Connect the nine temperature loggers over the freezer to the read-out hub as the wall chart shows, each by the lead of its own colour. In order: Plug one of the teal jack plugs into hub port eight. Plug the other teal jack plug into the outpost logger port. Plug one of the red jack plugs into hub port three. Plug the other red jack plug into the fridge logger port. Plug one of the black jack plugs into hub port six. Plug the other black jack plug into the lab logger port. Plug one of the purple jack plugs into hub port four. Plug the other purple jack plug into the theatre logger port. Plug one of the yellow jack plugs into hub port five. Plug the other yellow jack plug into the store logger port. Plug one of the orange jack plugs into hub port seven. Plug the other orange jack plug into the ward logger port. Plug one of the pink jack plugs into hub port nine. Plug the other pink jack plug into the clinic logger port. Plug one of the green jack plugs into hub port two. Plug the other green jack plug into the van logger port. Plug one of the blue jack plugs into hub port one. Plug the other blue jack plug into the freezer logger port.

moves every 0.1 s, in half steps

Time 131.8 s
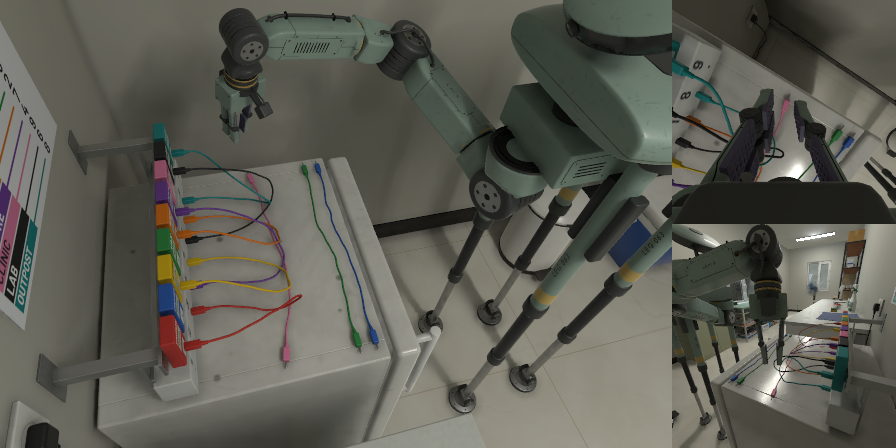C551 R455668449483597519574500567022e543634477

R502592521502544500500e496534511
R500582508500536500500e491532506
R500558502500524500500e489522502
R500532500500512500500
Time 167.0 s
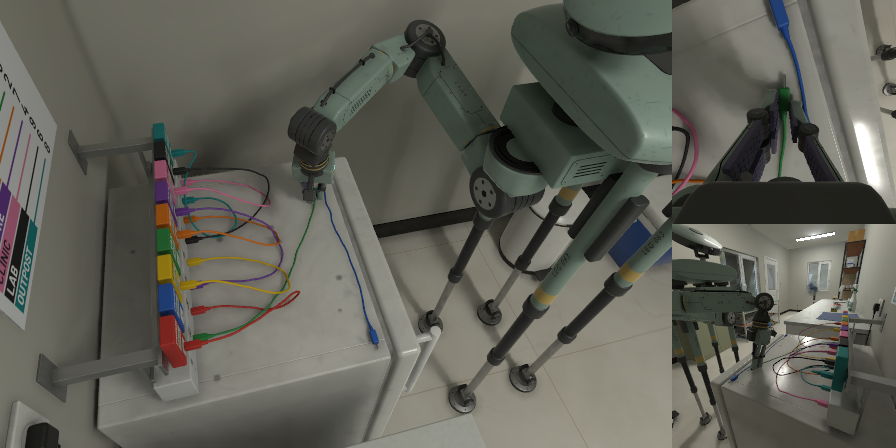C551 R497698431503597526599500489011e553637485

R499482494500494500500e501486494
R501472486500486500500
R500464476500474500500
R499462461500458500500
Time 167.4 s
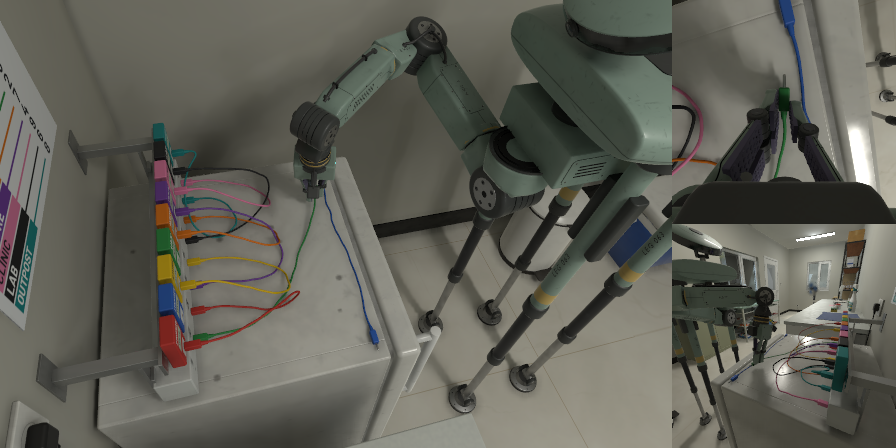C551 R497692428500597526600500500011e553634484

R499462449500446500500
R498466445500438500500
R498470443500434500500e479496484
R497470440500432500500
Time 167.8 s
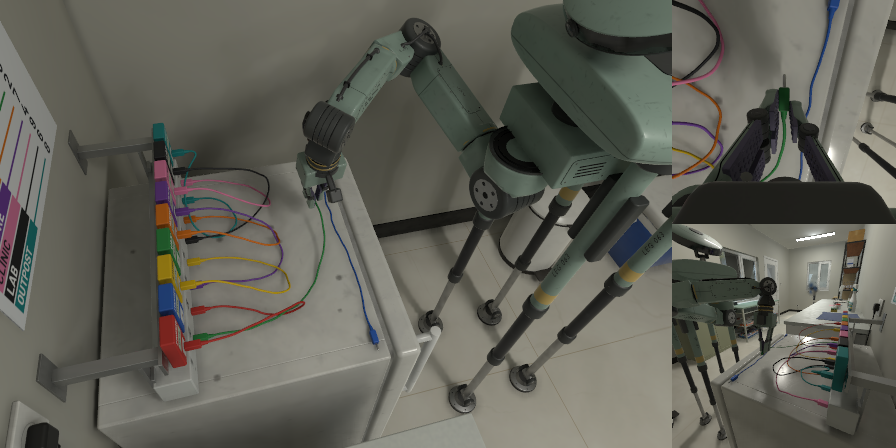C551 R497684416488597523590500544011e548634481

R497470442500432500500
R497470442500432500500
R497470440500430500500
R497470440500430500500e473510483
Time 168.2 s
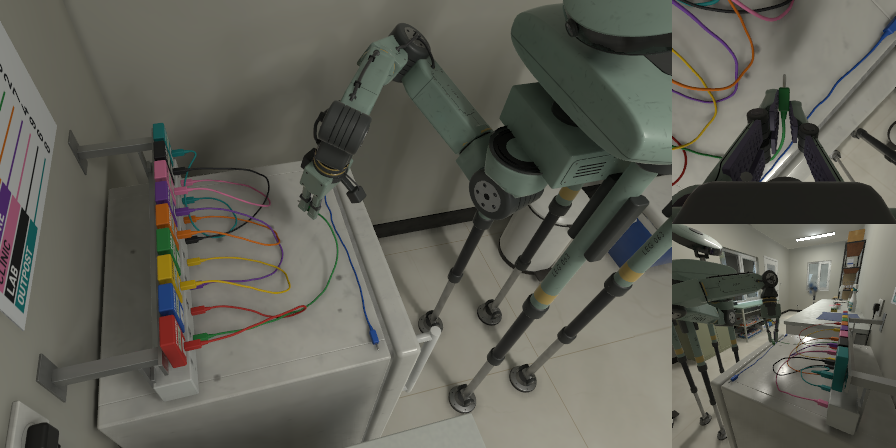C551 R496678404478596515556500583011e542636477

R496472444500432500500e475510483
R497470442498430500500e473514483
R494470444498432500500e470514478
R484470444500438500500
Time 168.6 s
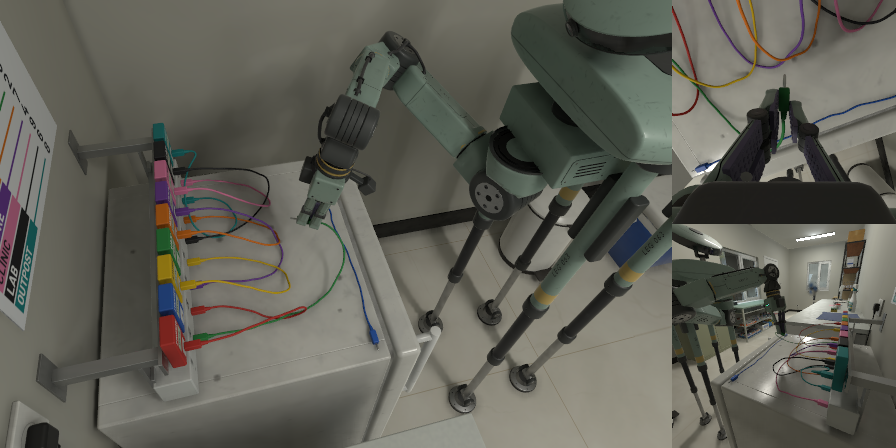C551 R495671391474597502507500600011e536638473

R469474445500448500500
R445478447500460500500
R422482449500474500500
R399488453500488502500e456494439
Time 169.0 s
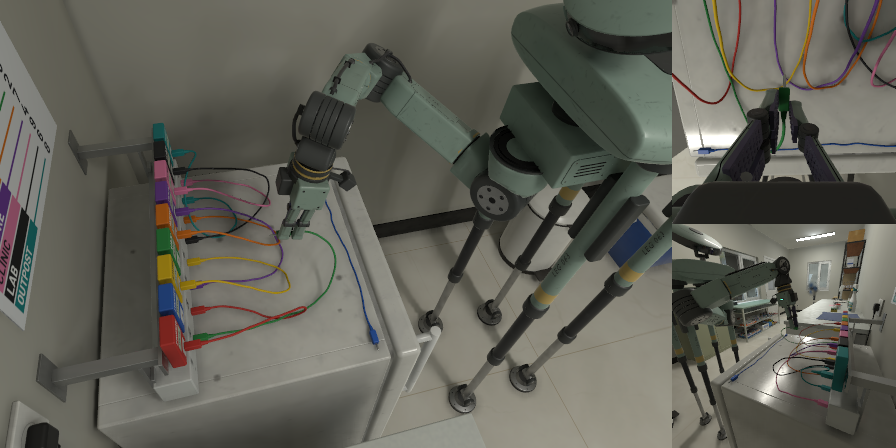C551 R484666380476597494477500597011e526640463

R386496458e461490436
R386504467e463498436
R394510470e466506441
R411514477e473506450
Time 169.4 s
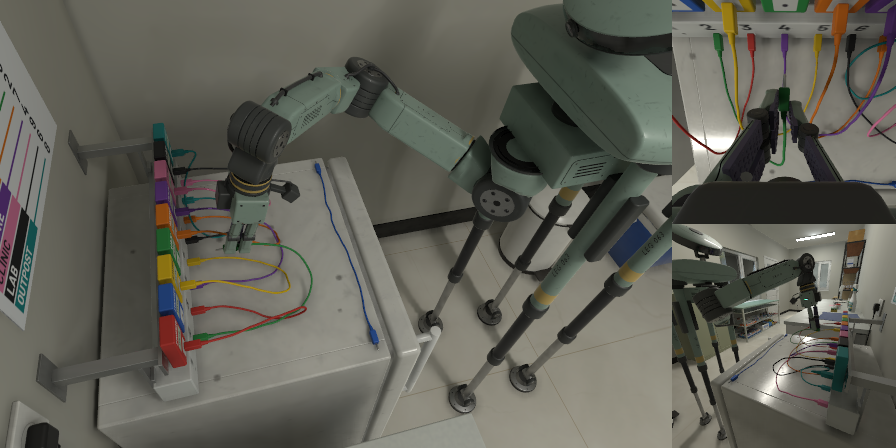C551 R461666372476597494475500597011e518639449

R432512483
R459508492
R476504496
R490502500
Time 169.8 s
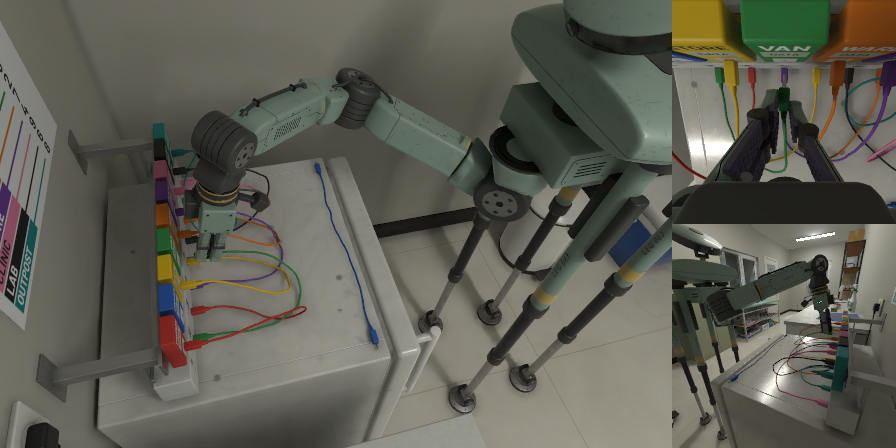C551 R450668369475597494476500597011e515640442

R498500500500500500500
R500500502
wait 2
R500500500
R496500499
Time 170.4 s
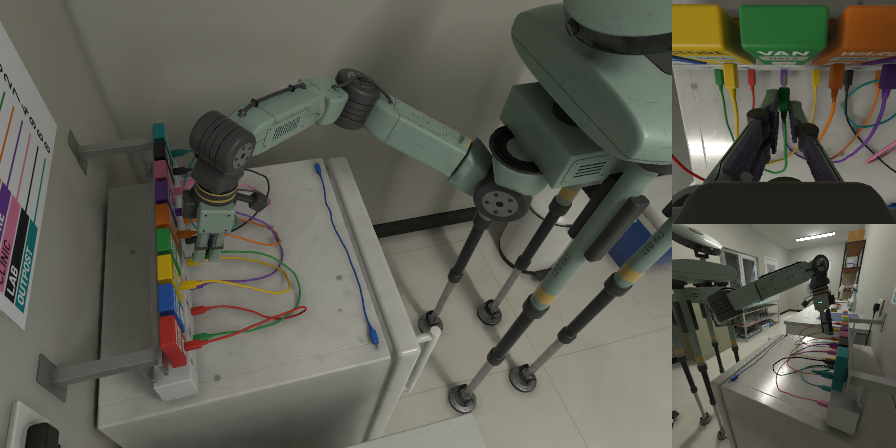C551 R450668369475597494475500597011e515640442

R487500495
R481500494
R481502494500500502500
R480502496
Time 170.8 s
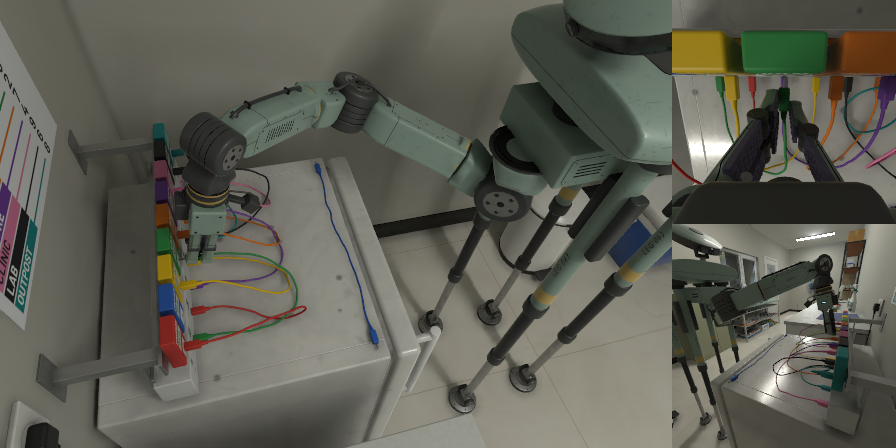C551 R447668368475597494475500597011e513640440

R480502496
R480502496499500504500
R480504496
hold
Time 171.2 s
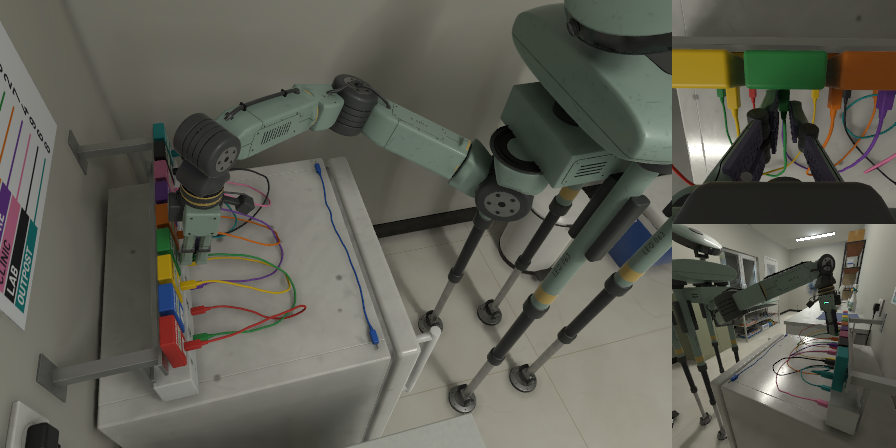C551 R444668368475596493475500597011e513641438

R488504498
R492502499
R498500500500502502500
R502500500500502500500
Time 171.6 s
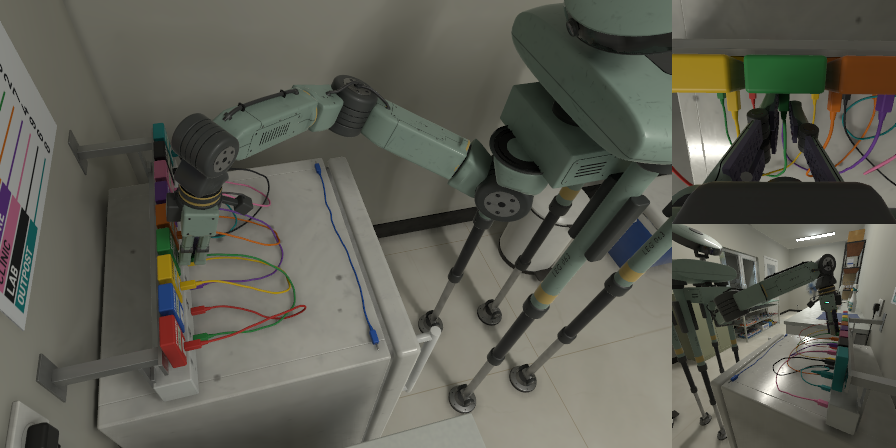C551 R444668368475597494475500597011e513641437

hold
hold
R502500502500500500511
hold
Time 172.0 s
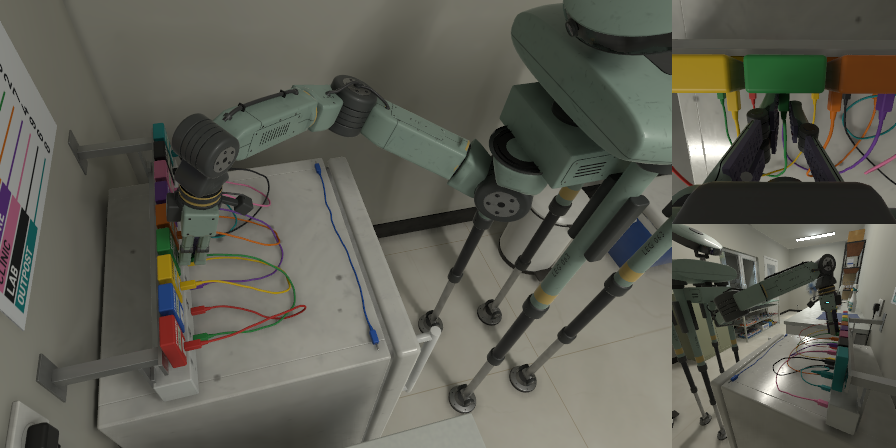C551 R444668368475597494475500597012e513641438

R500498500
hold
R500498500
R506490501e504488501
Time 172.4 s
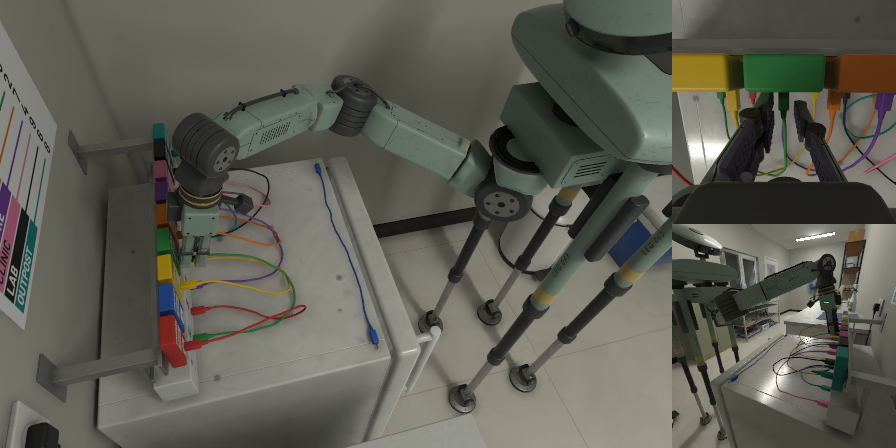C551 R444668368475597494475500597022e513641438

R512478500500498500500e507482503
R529468497500490500500
R550464491500480500500
R579468482500466500500
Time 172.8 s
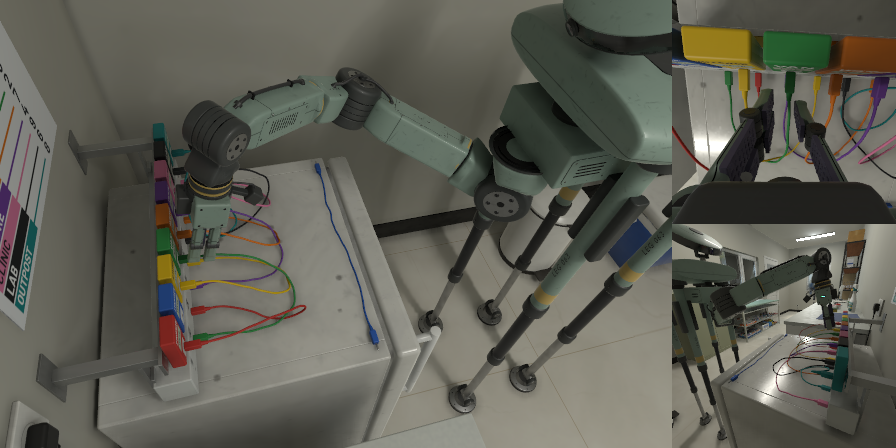C551 R451662367475597492468500595022e515637440

R603478470500452500500e513498531
R616494465500442498500e510510532
R623506460500436498500e503520525
R626524458500432498500e497532518
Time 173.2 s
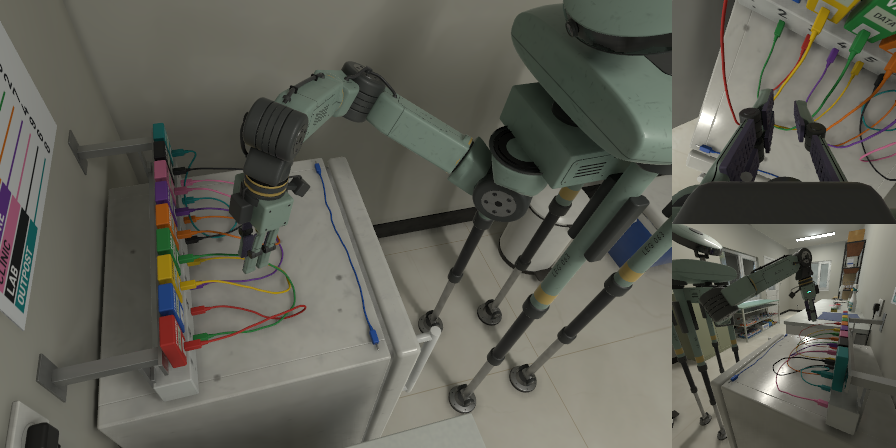C551 R475660360480596483433499574022e517639447

R620538459501432496500e492540511
R615552460501432496500e487546502
R618564459500432498500
R613568460500432498500
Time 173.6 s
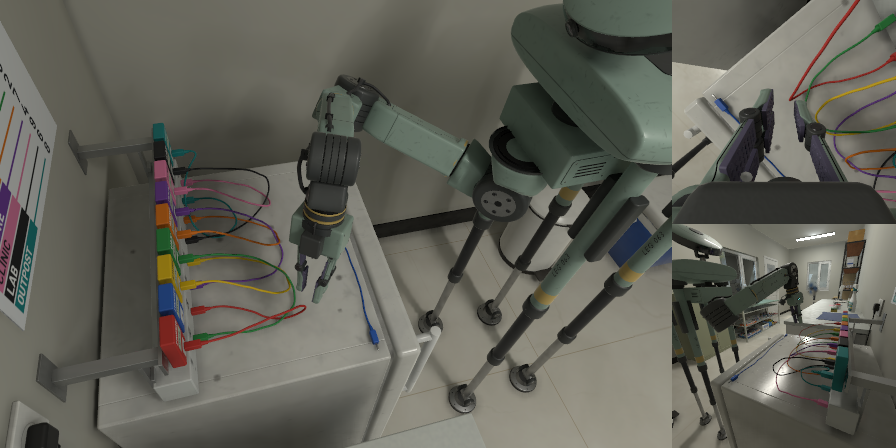C551 R500670351490597476406499533022e515649448

R611566462501434496500
R605562463499438496500e481550472
R587552469498446498500e485540473
R563538479500460498500e488526475
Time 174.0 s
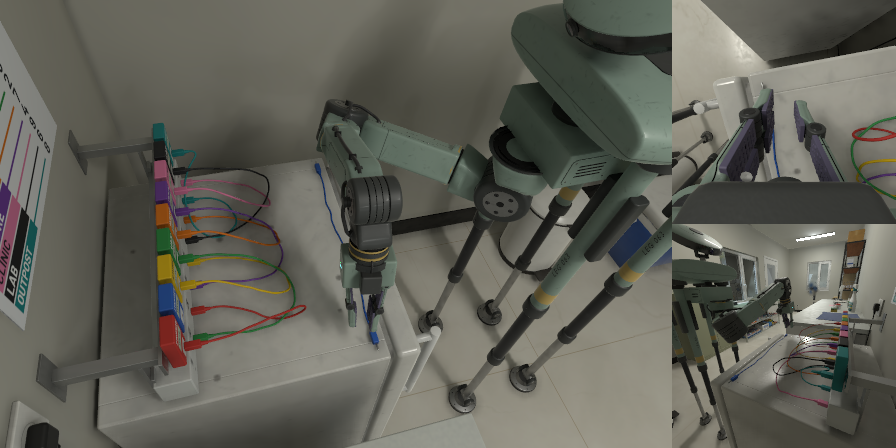C551 R522683344502597474401499489022e511659442

R539524485500476498500
R520512492
hold
hold
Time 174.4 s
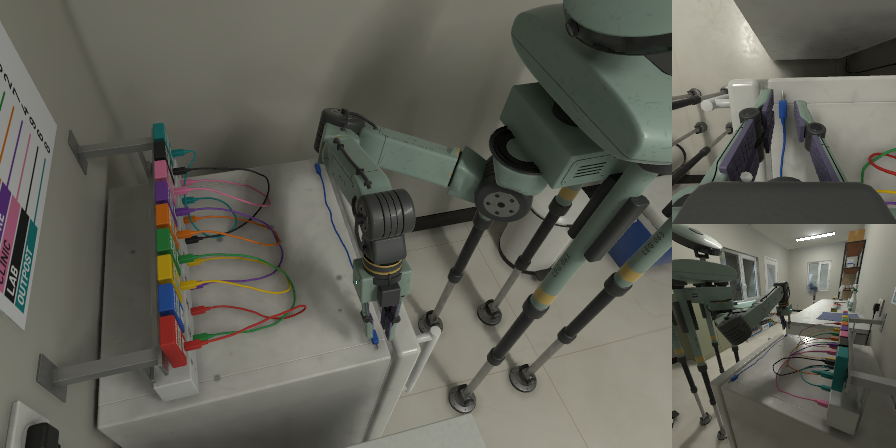C551 R527686342506597475402500478022e510661440

R499508504500498500500
R499518508
R497528514500496500500
R497536518500496500500
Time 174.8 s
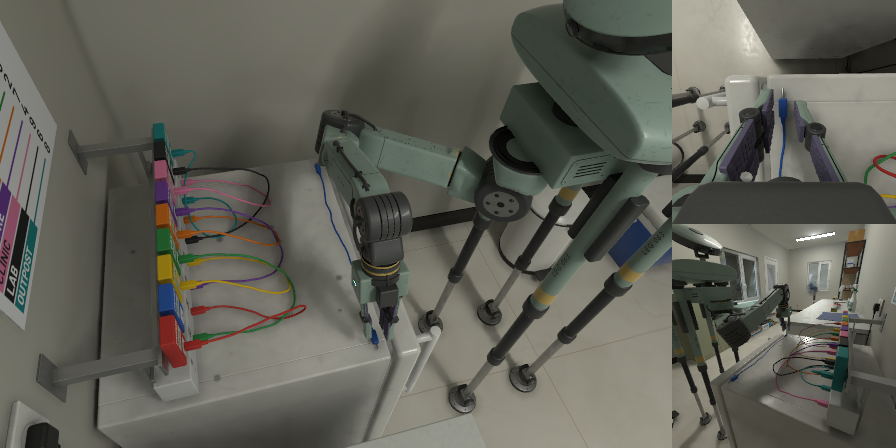C551 R527690343506597475403500476022e510664442

R497538518500496500500
R497536518
R498522512
R499512506500500500478
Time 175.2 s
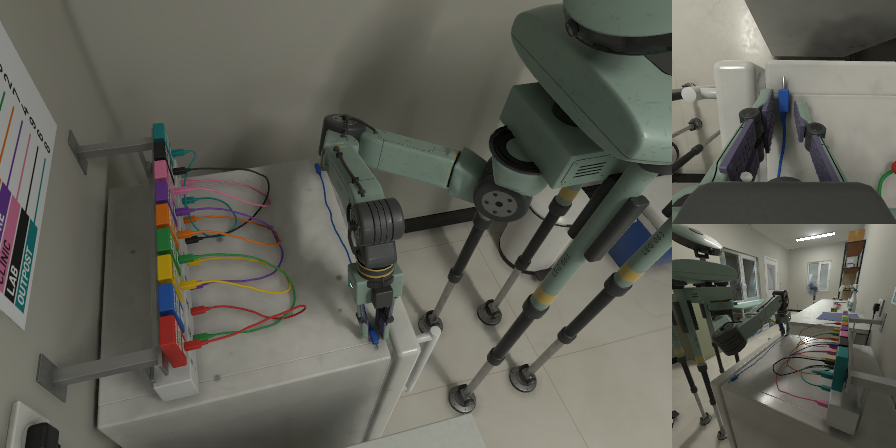C551 R526697347507597475403500475022e512670446

R500506502
R500502502
hold
hold
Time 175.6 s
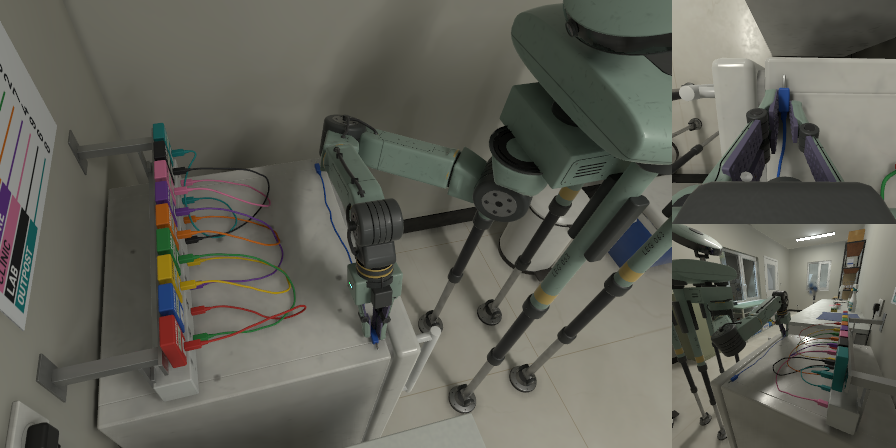C551 R526698347507597475403500475011e512670447

hold
hold
hold
R498492498500502500500
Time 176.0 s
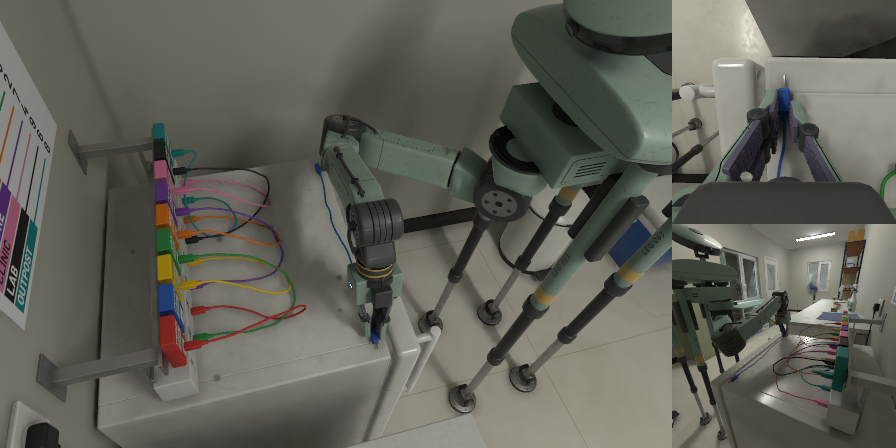C551 R526697347507597475403500475011e512670447

R495482495500506500500
R482472486500518500500
R470468478500532500500e494460487
R455468467500550500500e493450474
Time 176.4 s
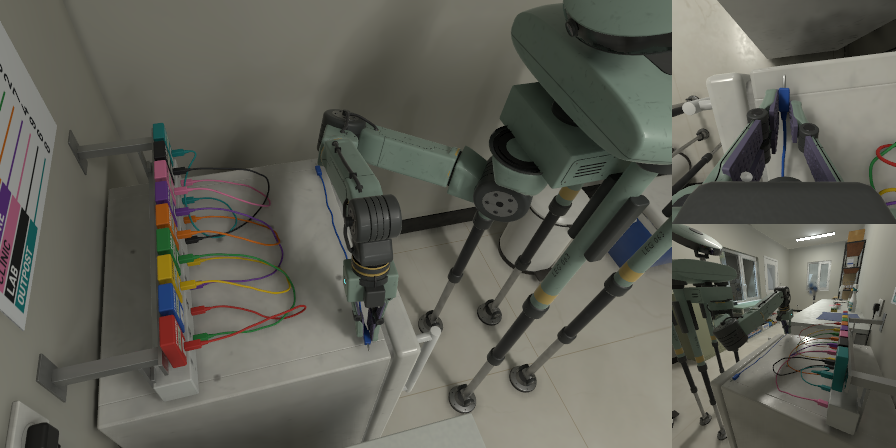C551 R521691344502597474400500492011e511665444

R441470456500564500500e492444468
R431478455500570500500
R425484455500572502500
R420492459498574502500
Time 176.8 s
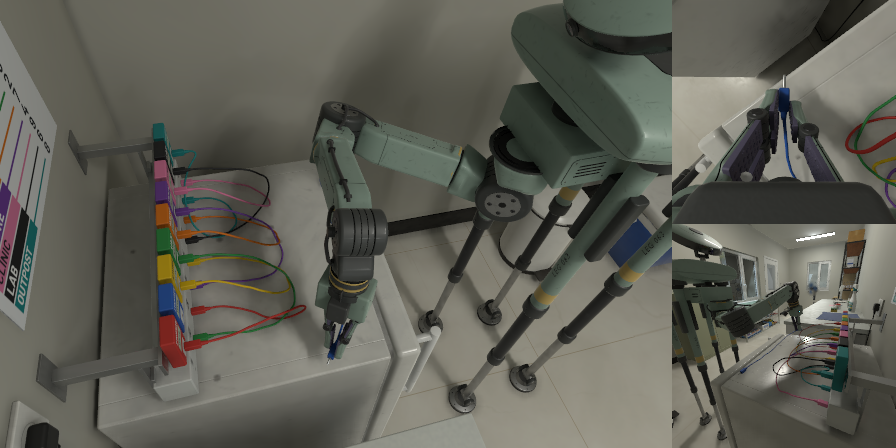C551 R506687334490597477410501543011e509654436

R416500462500574502500
R409506465500574502500e495468450
R407508466500574502500e496470446
R409508473500568502500e496482446
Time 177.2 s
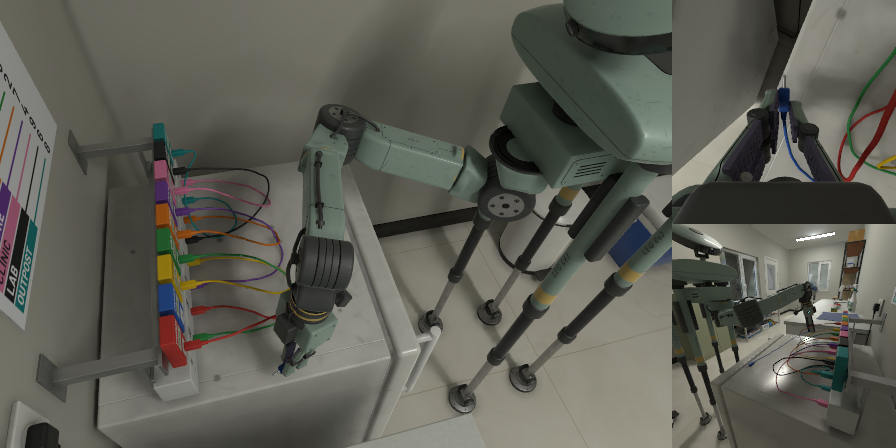C551 R487688326479597486445500584011e508648425

R408510479500562502500e496492446
R412512494500548502500e497498461
R415512509499532504500e498502479
R426510517499518504500e499506496
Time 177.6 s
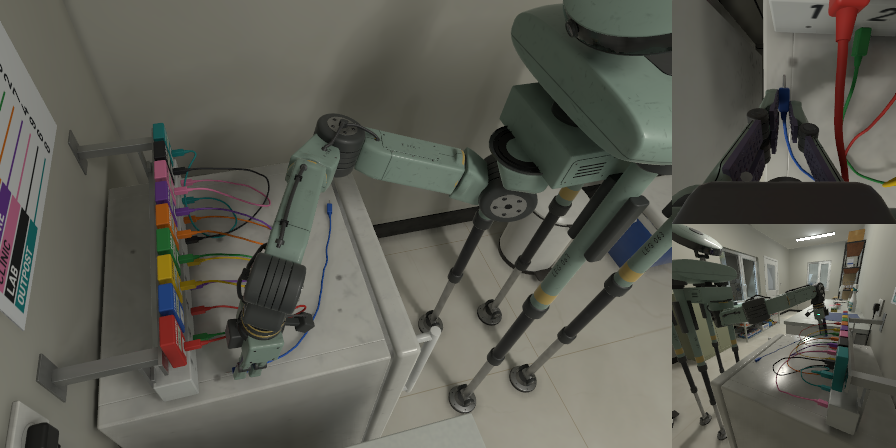C551 R468690326475597493474500597011e507647416

R439510519e498510502
R459508515e499506504
R474504509
R487500504
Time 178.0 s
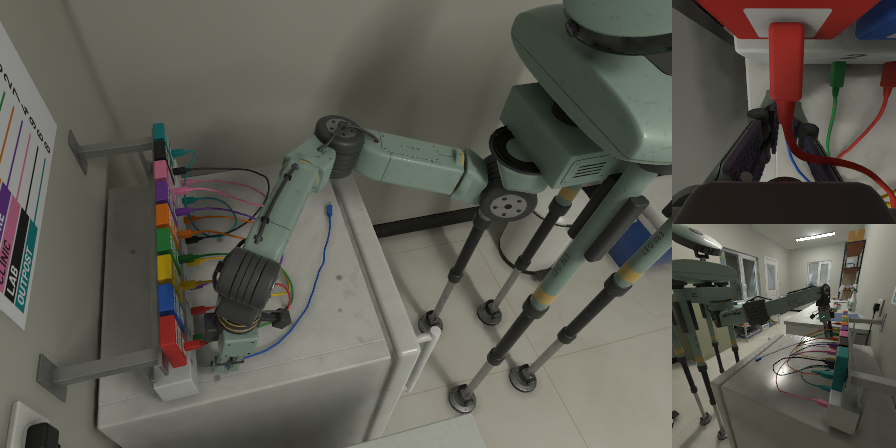C551 R460691328475597494476500597011e507648416

hold
hold
hold
R493500497
R483500495
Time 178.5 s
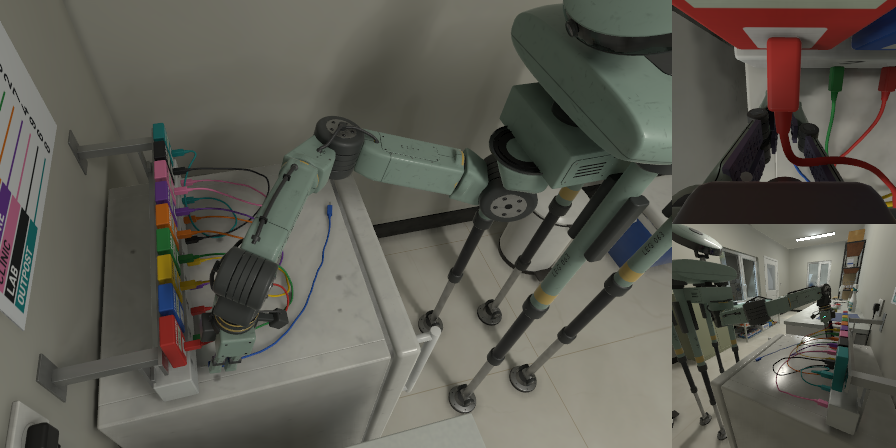C551 R459691328474596494475500597011e507648415

R479502494
R478502496
R480500496
R480500496499500504500
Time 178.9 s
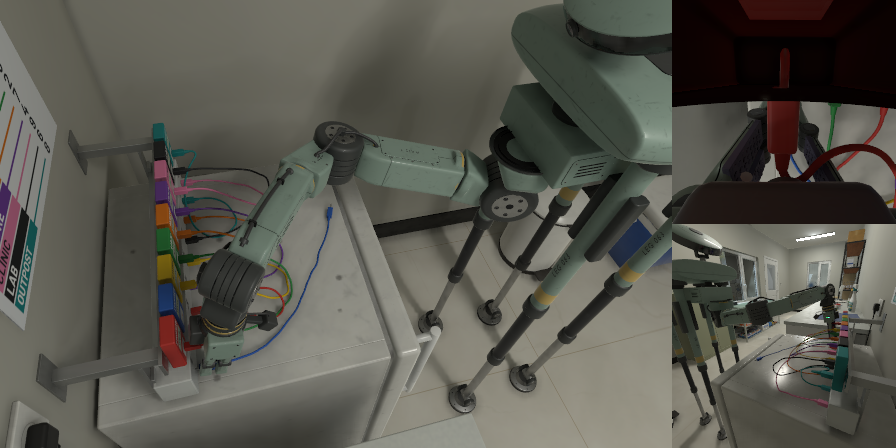C551 R456692327475597494475500597011e506649413

R482500499
R480500498
R482502499499502504500
R490502500
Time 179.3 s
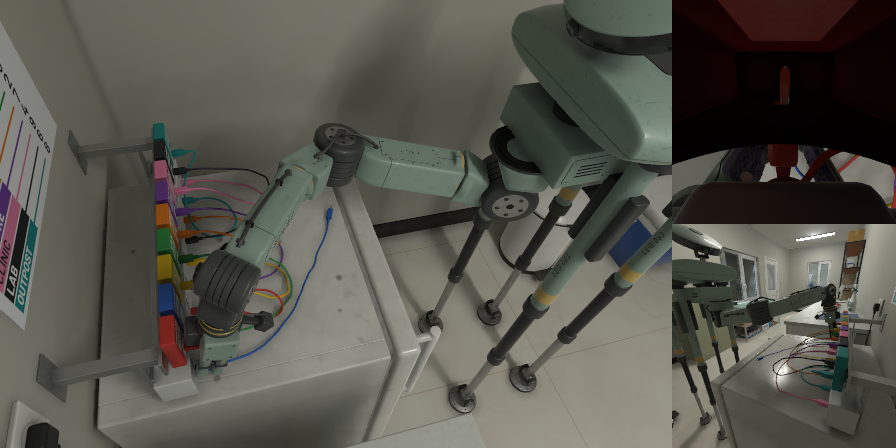C551 R454692327475597493475500597011e506650412

R496500501500502502500
R502498500500500500500
R504498501
hold
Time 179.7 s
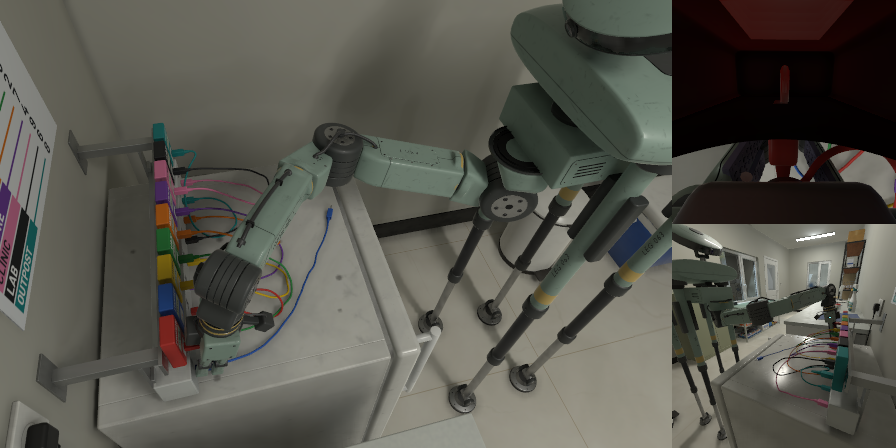C551 R454692327475596493475500597011e506650412

hold
R500498500
hold
hold
hold
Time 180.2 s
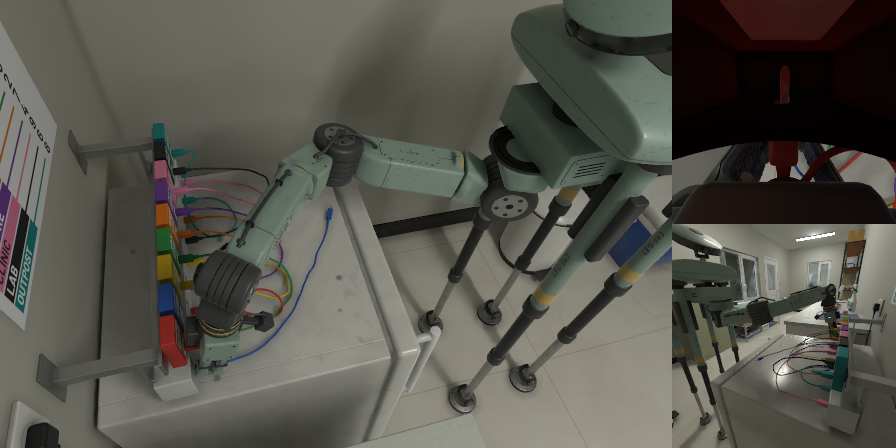C551 R454692327475597493475500597011e506650412

R502500500500500500511
hold
hold
hold
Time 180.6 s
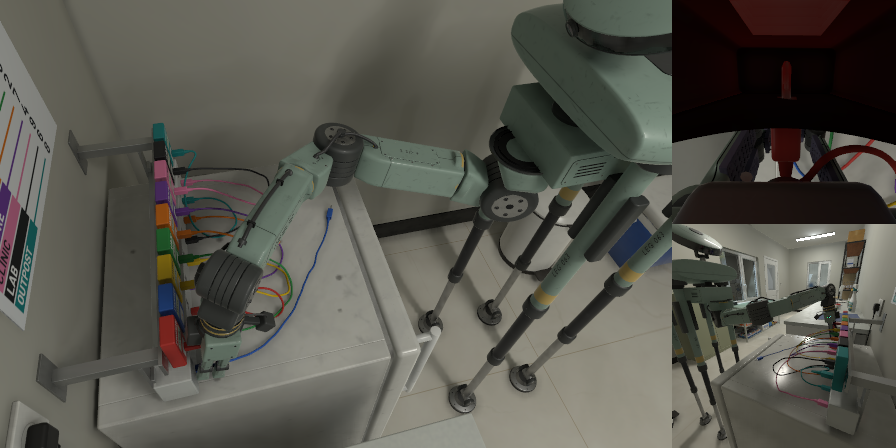C551 R455691327475596493475500597022e506650412

R502500500
R511498504
R527496507
R545494508
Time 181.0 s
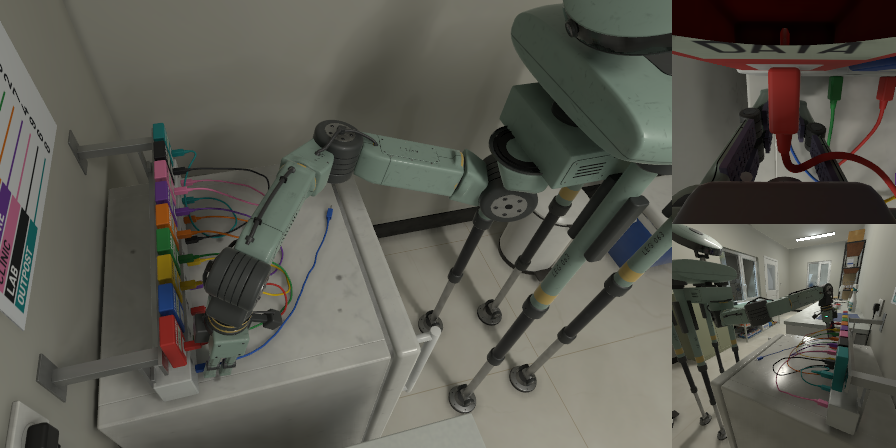C551 R459691328474596493475500597022e506649414

R558486505
R568472494e506476511
R568450484
R559424478
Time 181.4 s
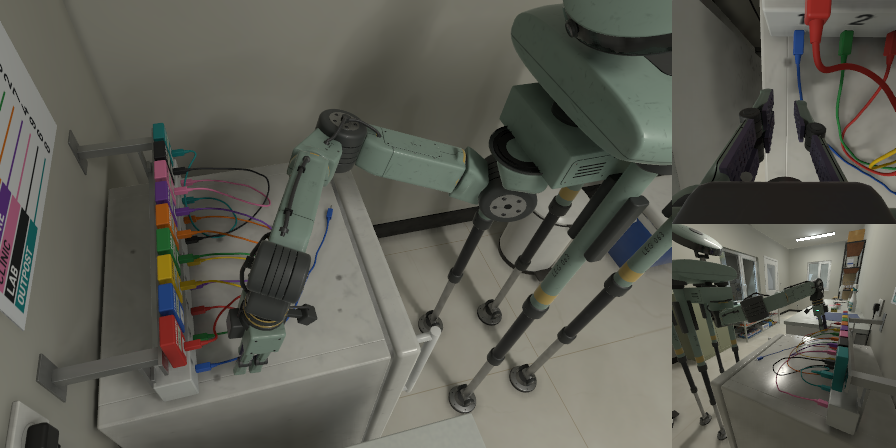C551 R472683326474596493475500597022e508645417

R544408482500502498500
R531402498500508498500e516446481
R524412523500518498500e518446499
R527432552500532500500e518456524
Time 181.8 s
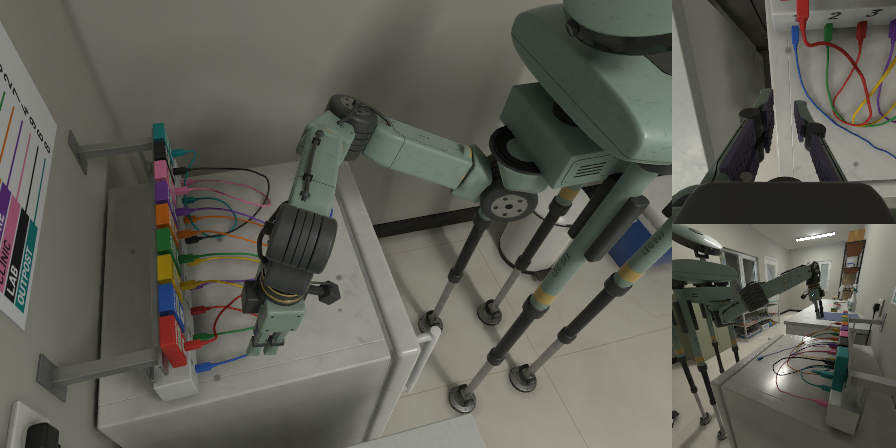C551 R479663328474597496485500599022e511635414

R532458577500546500500e517468548
R537488598500560498500e518478568
R539512609500568498500e518488581
R540528613502570498500e521494583
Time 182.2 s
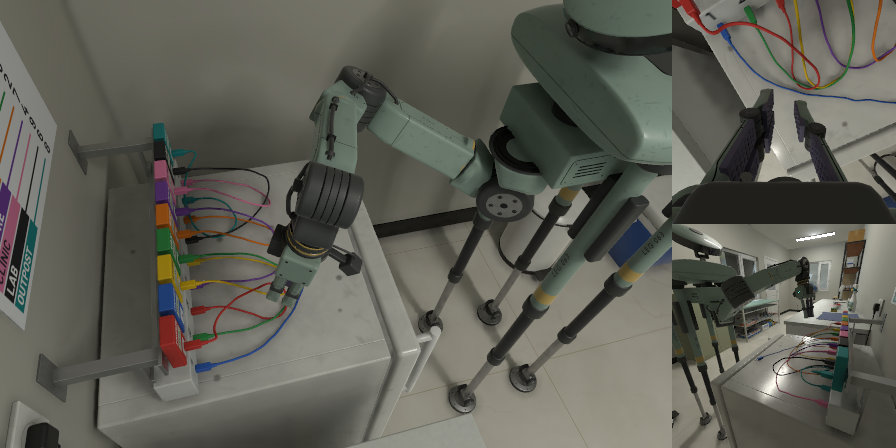C551 R487662349475596507529501596022e515630428

R538536611502568498500e523498582
R538540611500570498500e529502585
R538540611500570498500e533502584
R540542611500570498500e539504585
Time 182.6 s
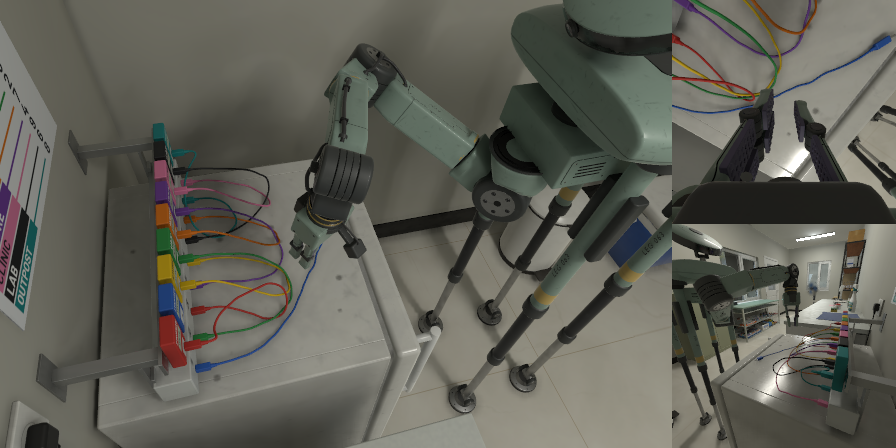C551 R496670373481597518572501569022e521630447

R538542611500570498500e545506584
R538542613500570498500e553508585
R538540613500570498500e560508582
R540542613500572498500e574498583
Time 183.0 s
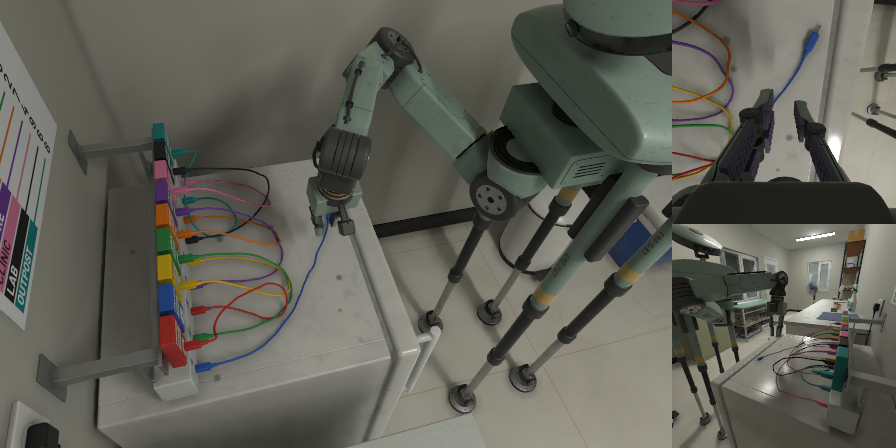C551 R504678397492597525597501525022e533631465

R537540609500568498500e590478574
R533536598500560498500e588480561
R526528576500546498500e567496545
R519518552500532498500
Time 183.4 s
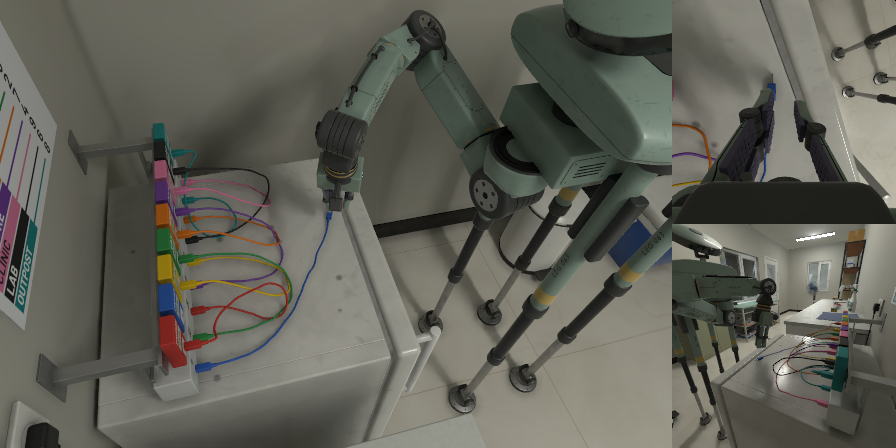C551 R511685416504597525599500485022e550629479

R511510530500520498500
R504504513
hold
hold
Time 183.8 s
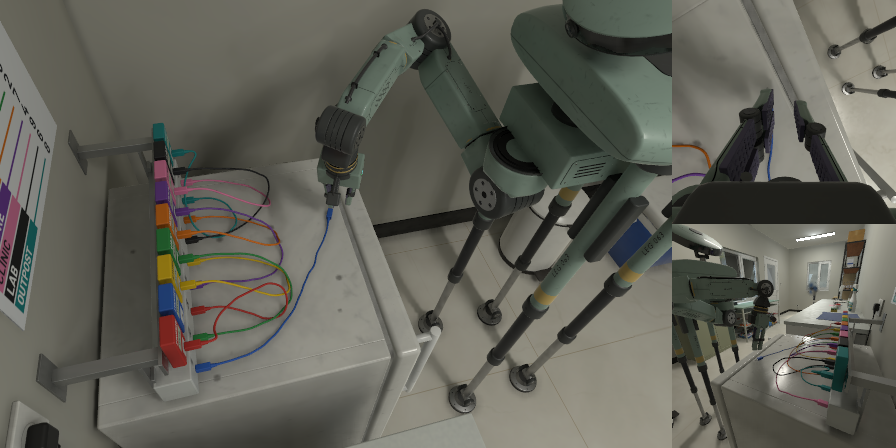C551 R512686418506597525598500479022e553629481

R492506500500498500500
R484516499500496500500
R478528496500492500500
R475536491500492500500
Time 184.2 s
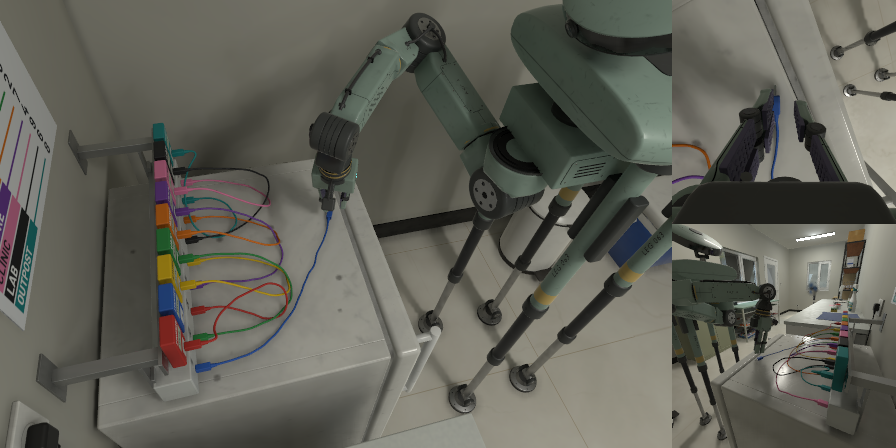C551 R508691418505597525598500483022e551631481

R480540488500494500500
R486536487
R494524491500498502500
R499514494500498502478
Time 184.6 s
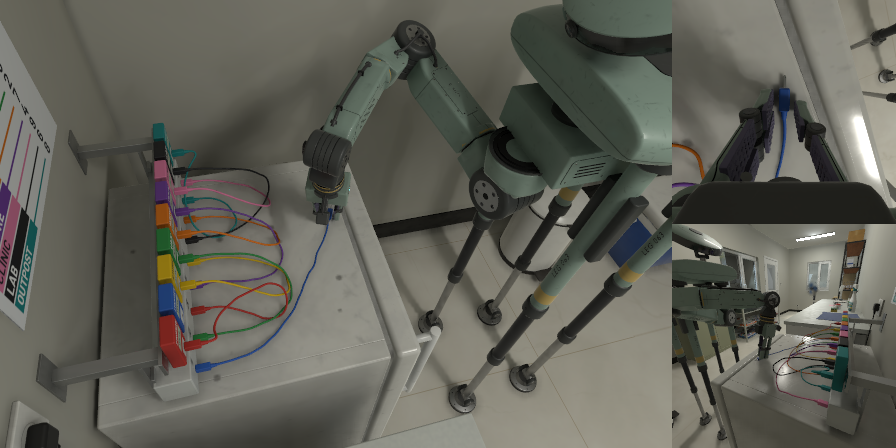C551 R505697415504597525599500485022e546635479

R500506498
hold
hold
hold
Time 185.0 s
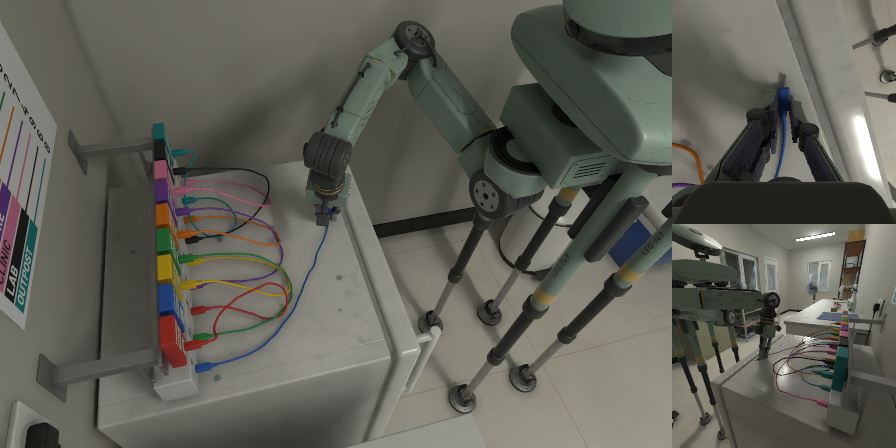C551 R505698415504597525599500485011e546635479

hold
hold
hold
R500492498
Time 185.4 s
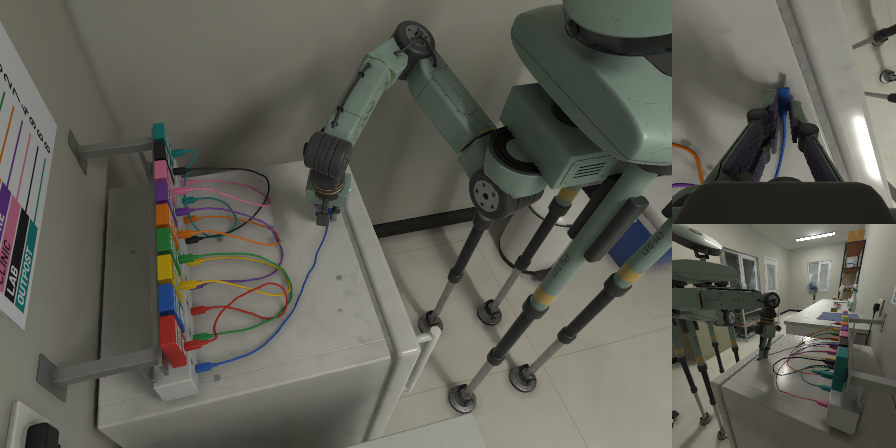C551 R505697415504597525599500485011e546635479

R501482492500496500500
R499470482500486500500
R498464469500474500500
R499462453500458500500
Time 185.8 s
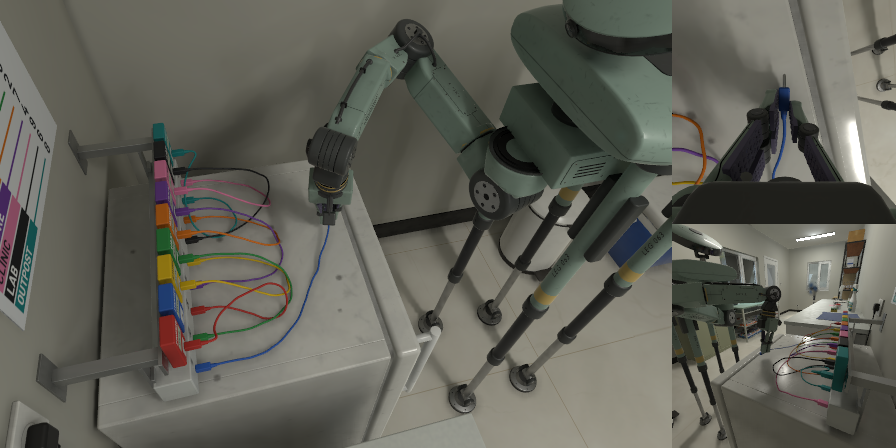C551 R505691410500597525600500499011e544633477

R499464441502444500500e467486467
R497466430500434500500e462490462
R495470430500432500500e462498462
R495470430500432500500e462504464
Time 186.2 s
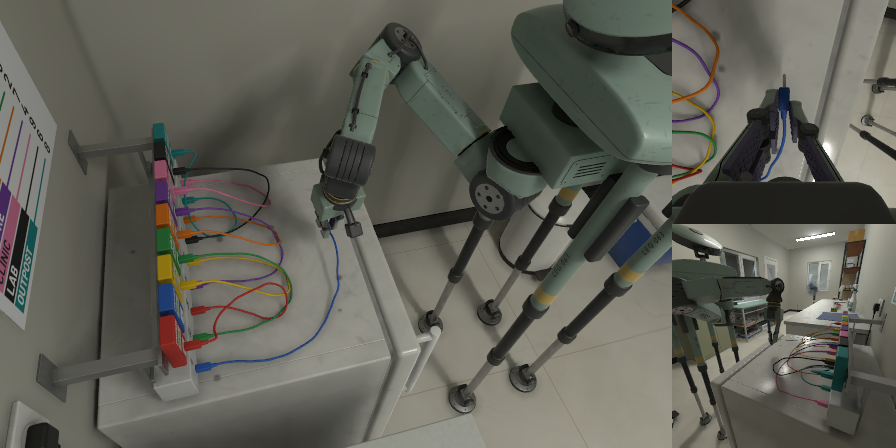C551 R505684396488596523588500547011e537631469

R495470428500430500500e462504462
R495470428500430500500e464506463
R497472430500430500500e468508465
R495470430498430500500e468512465
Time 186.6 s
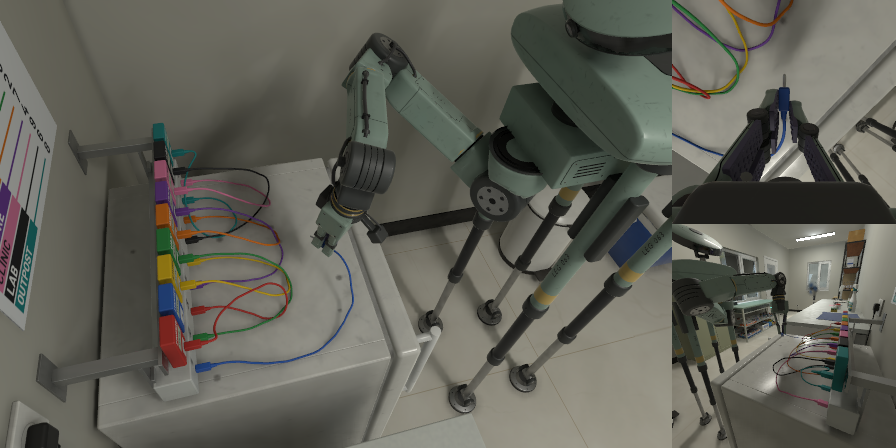C551 R504677380478596514553500585011e529632461

R494470432498432500500e468512464
R495470430500428500500e469512462
R492472431500430500500e471512460
R482472432500438500500
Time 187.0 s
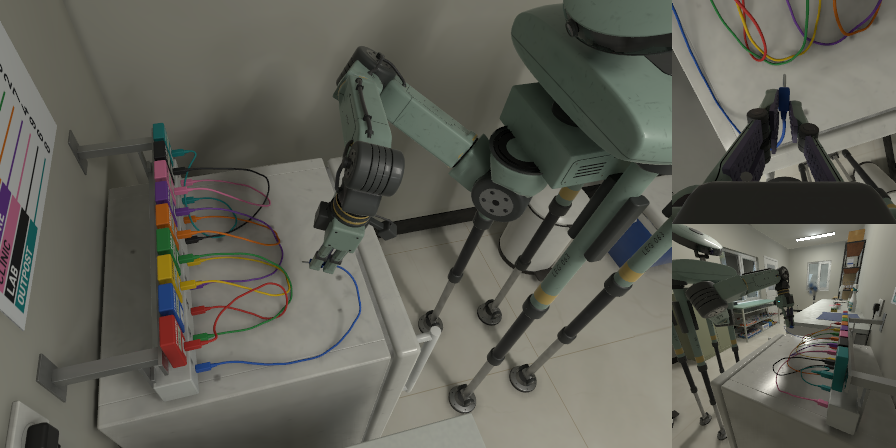C551 R502671365475597501504500600011e522634453

R470472433500444500500
R449476437498458500500
R425482443498472502500
R400488447500484502500e478502445
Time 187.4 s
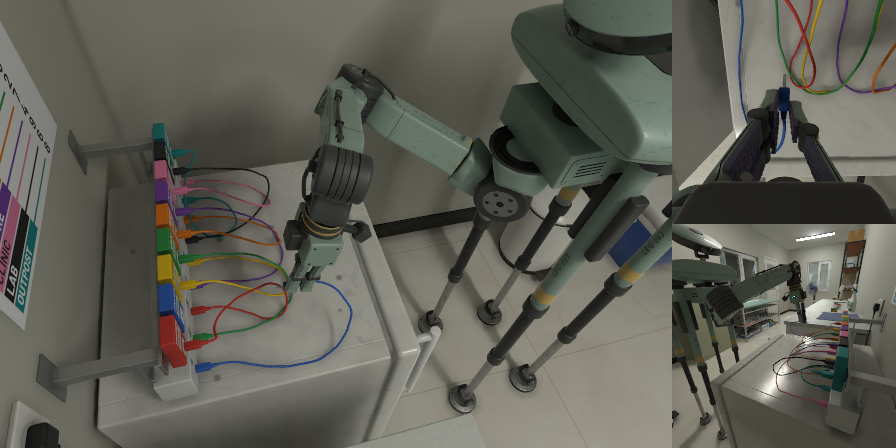C551 R489666352476597494476500597011e515637441

R386496454e482496442
R383504462e482504442
R390512469e484510446
R411512477e488510457
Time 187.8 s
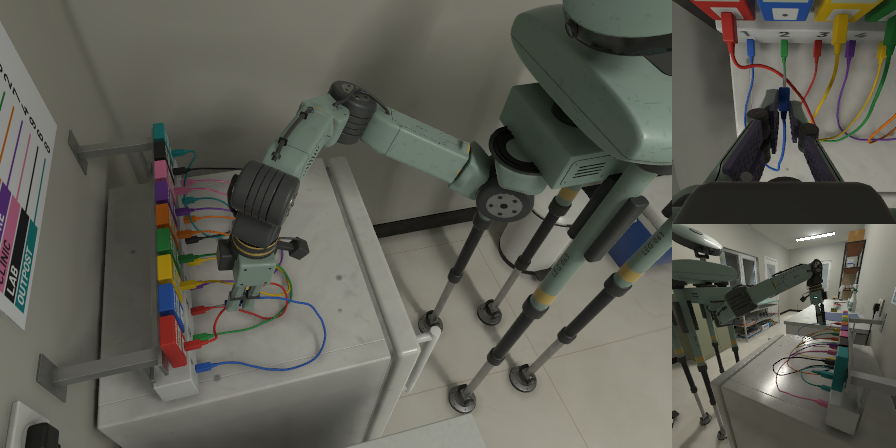C551 R465667344476597494475500597011e511638428

R432510483e490508466
R455508490e496504479
R474504495
R490502498
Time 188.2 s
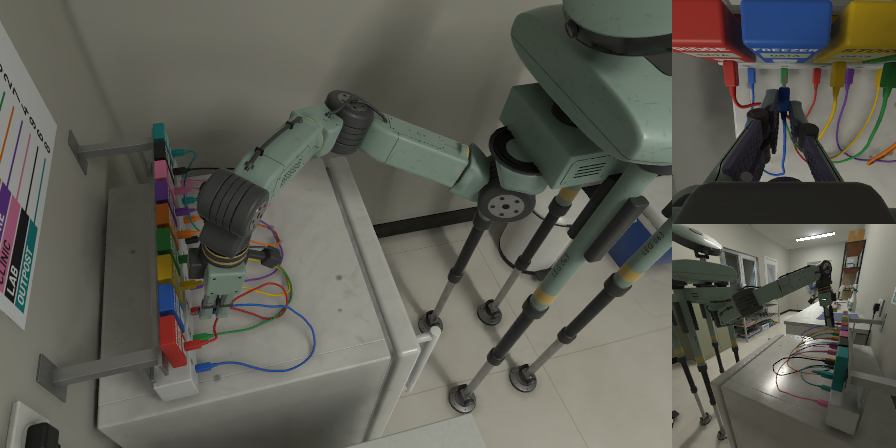C551 R457668342475597494475500597011e510639422

hold
R500500500
hold
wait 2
R490500498
